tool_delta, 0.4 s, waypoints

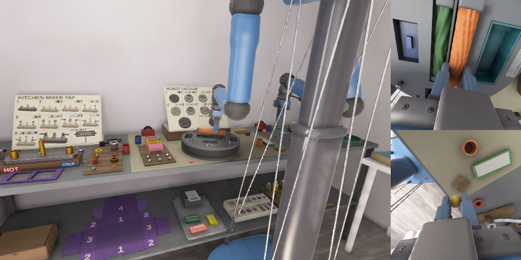R 481 244 1101, -1 100 3, 6 -3 100, 21. L 129 315 1108, -1 100 0, 11 0 99, 26. Base. Camera 422, 1 28 96, 100 -4 0

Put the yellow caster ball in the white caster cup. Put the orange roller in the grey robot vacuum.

R500500500500500500491 L500500521500501501489 B500500500
